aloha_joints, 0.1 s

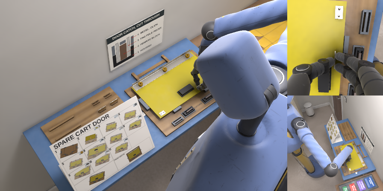R joints 77 89 -111 119 -60 -17 -49, 418 -598 54, -1 0 -100, -97 25 0, 0, tips 0 -13 177, 15 10 179, -15 10 178. Torso joints 911. Base. Camera 17 407 1402, 36 -46 -81, -79 -62 1
[1.337, 1.553, -1.934, 2.082, -1.044, -0.289, -0.862, 0.00, 0.000, -0.013, 0.177, 0.015, 0.010, 0.179, -0.015, 0.010, 0.178, 0.911, 0.000, 0.000, 0.000]

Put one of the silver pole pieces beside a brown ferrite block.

[1.339, 1.555, -1.931, 2.085, -1.050, -0.288, -0.860, 0.00, 0.000, -0.010, 0.175, 0.015, 0.007, 0.177, -0.015, 0.008, 0.176, 0.911, 0.000, 0.000, 0.000]
